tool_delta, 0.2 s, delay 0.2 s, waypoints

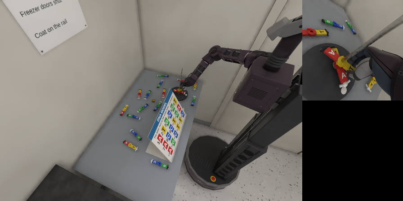R 246 931 932, 0 100 0, -22 0 97, 14, tips 13 26 104, 20 52 105, 5 52 105, -9 36 47, -18 35 43. Base. Camera 1752, -3 76 65, 100 5 0

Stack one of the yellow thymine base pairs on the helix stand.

R500500503500500499487t501518494i498492497m500490496r500500500l500500500 B500500500
